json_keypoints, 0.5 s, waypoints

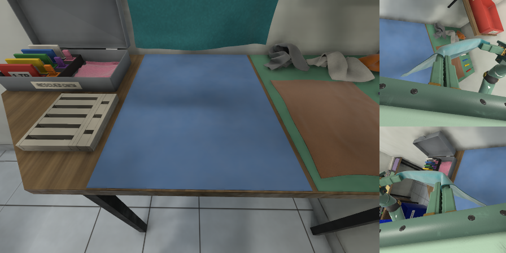R 628 -106 399, 50 70 -50, 49 -71 -51, 2. L 619 103 401, 50 -71 -50, -50 -70 51, 2. Base. Head 0 49. Camera 307 0 295, 66 0 -75, 0 -100 0
{"right": {"points": [567.7, -190.8, 459.5, 622.4, -98.5, 404.8, 633.2, -114.1, 393.7]}, "left": {"points": [559.1, 188.1, 460.4, 613.2, 95.0, 406.4, 624.0, 110.3, 395.2]}, "base": [0.0, 0.0, 0.000], "head": [0.000, 0.852]}

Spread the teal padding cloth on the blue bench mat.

{"right": {"points": [618.3, -191.1, 400.4, 665.9, -99.4, 338.5, 674.4, -113.6, 327.2]}, "left": {"points": [610.8, 188.0, 402.3, 658.2, 95.7, 341.3, 666.8, 109.7, 330.0]}, "base": [0.0, -0.2, 0.000], "head": [0.000, 0.850]}
